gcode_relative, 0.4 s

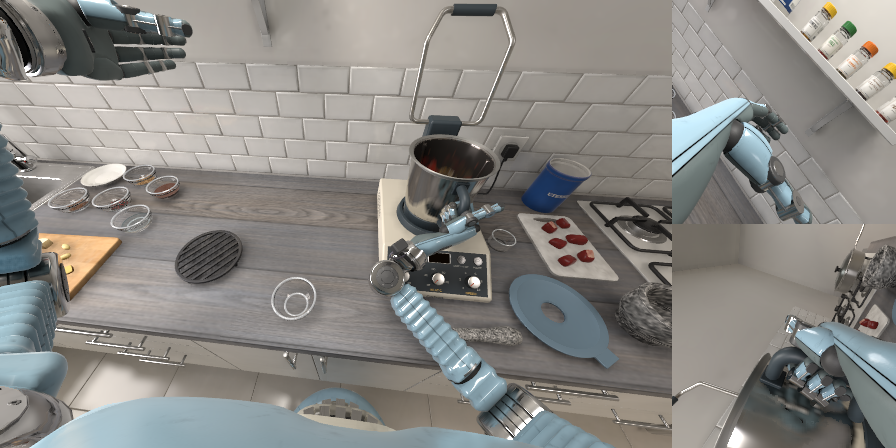R 500 -212 240, 92 8 39, 5 -100 7, 0, tips 56 138 64, 24 69 59, 5 67 59, -13 67 58, -31 73 61. L 500 285 497, 60 -78 -14, -77 -62 14, 108, tips 16 -23 126, 25 -155 127, 7 -155 127, -11 -156 122, -28 -156 103. Camera 101 9 549, 67 7 -74, 11 -99 0

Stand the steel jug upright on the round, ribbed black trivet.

T1 M100 (middle) 0.0 -0.5 -1.2
